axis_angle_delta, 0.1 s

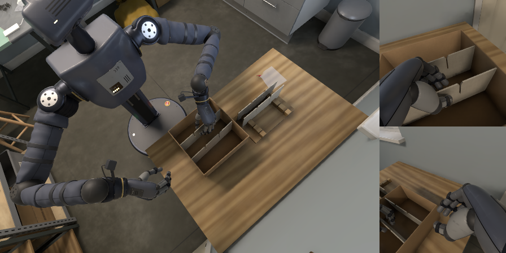R 536 -117 266, -15 65 -74, 97 23 0, 18, tips 15 30 124, 21 63 125, 4 63 125, -12 64 122, -28 66 109. L 467 118 101, -2 -47 -88, -99 10 -4, 19, tips 15 -30 125, 21 -64 126, 4 -63 126, -13 -64 121, -27 -66 109. Base. Camera 716 -26 924, -34 14 -93, 69 71 -14

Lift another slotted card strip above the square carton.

right position: 0.0 0.0 0.0; gripper: 1.8; thumb: 0.0 0.0 0.0; index: 0.0 0.0 0.0; middle: 0.0 0.0 0.0; ring: 0.0 0.0 0.0
left position: -0.1 0.0 0.8; thumb: 0.0 0.0 0.0; index: 0.0 0.0 0.0; middle: 0.0 0.0 0.0; ring: 0.0 0.0 0.0; little: 0.0 0.0 0.0
base: 0.0 0.0 0.0
